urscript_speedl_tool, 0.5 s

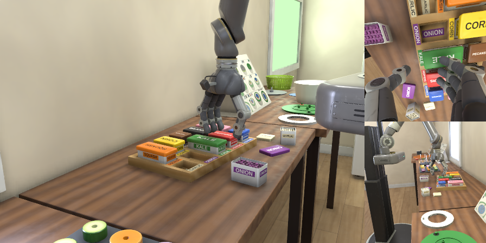R 121 262 989, -2 100 1, -66 -2 75, 68, tips 0 -49 176, 30 42 178, 0 42 178, -30 42 178. Base. Camera 1220, 0 24 97, 100 2 0

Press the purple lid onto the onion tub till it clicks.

speedl(in_tool([-0.216, -0.094, 0.003, 0.00, 0.00, 0.23]), a=5)
rq_move(153)
set_thumb([0.000, 0.000, -0.001])
set_index([0.000, 0.001, -0.001])
set_middle([0.000, -0.002, 0.000])
set_ring([0.000, 0.000, 0.000])
set_base([0.000, 0.000, 0.000])
